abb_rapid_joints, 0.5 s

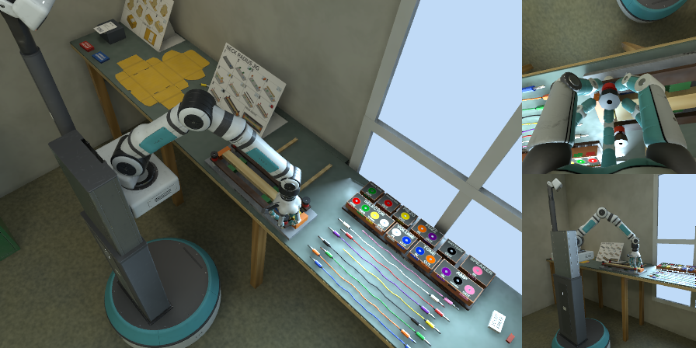R joints 50 39 98 0 43 -74, 417 -428 88, 0 0 -100, 92 40 0, 44, tips 0 -30 146, 28 -9 146, 18 25 146, -18 24 147, -29 -9 146. Torso joints 754. Base. Camera -278 -961 1446, 45 43 -78, 73 -69 3
MoveAbsJ [50.2,39.1,98.1,0.1,42.7,-74.0], vmax, fine, tool0;
g_MoveTo 43.9;
Set_thumb [0.0,-30.0,146.2];
Set_index [28.2,-9.2,146.3];
Set_middle [17.5,24.5,146.2];
Set_ring [-17.7,23.8,146.8];
Set_little [-28.8,-9.2,146.1];
Set_torso [754.4];
Set_base [0.0,0.0,0.0];

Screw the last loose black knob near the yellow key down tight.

MoveAbsJ [50.2,39.3,97.8,0.0,43.1,-133.4], vmax, fine, tool0;
g_MoveTo 44.0;
Set_thumb [0.0,-29.7,146.2];
Set_index [27.9,-9.1,146.3];
Set_middle [17.5,24.7,146.2];
Set_ring [-17.6,23.3,146.3];
Set_little [-29.3,-9.4,146.3];
Set_base [0.0,-0.2,0.0];
